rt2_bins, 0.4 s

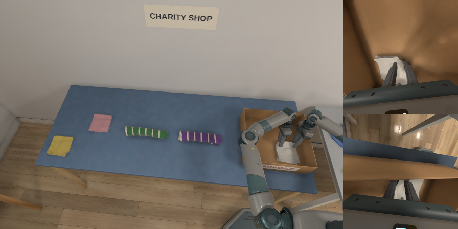R 619 -100 853, -34 11 -93, -94 -1 34, 26. L 619 -4 853, -34 -12 -93, 94 0 -34, 26. Base. Camera -81 664 2245, 53 7 -85, 11 -99 -2

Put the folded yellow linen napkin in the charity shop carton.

0 143 127 148 129 123 126 204 143 130 148 128 120 129 203 128 128 128
